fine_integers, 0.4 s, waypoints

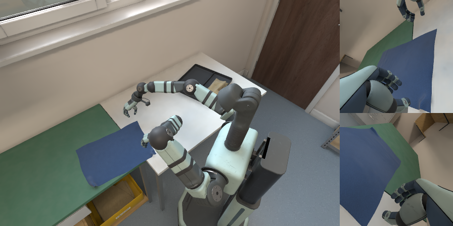R 683 -82 885, 1 1 -100, 59 81 1, 28, tips 13 19 104, 18 59 105, 4 60 105, -10 60 102. L 465 44 880, 1 0 -100, -92 -38 -1, 28, tips 13 -19 104, 18 -59 106, 3 -60 106, -11 -60 102. Base. Camera 59 540 1875, 32 -57 -76, -88 -48 -1
68323,-8230,88469,9752,29797,124,2802,1280,1878,10445,1760,5925,10549,354,5955,10503,-1038,6031,10228,46512,4434,87959,-26056,17455,-116,2793,1272,-1904,10428,1769,-5928,10562,332,-5987,10561,-1080,-6031,10219,0,0,0

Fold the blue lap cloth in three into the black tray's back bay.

68293,-8431,79694,9626,29883,106,2804,1297,1872,10443,1756,5953,10571,355,5902,10449,-1041,6025,10231,46709,5091,79491,-26226,17379,-116,2773,1290,-1948,10476,1772,-5924,10564,331,-5982,10564,-1084,-6090,10219,14,-2,4
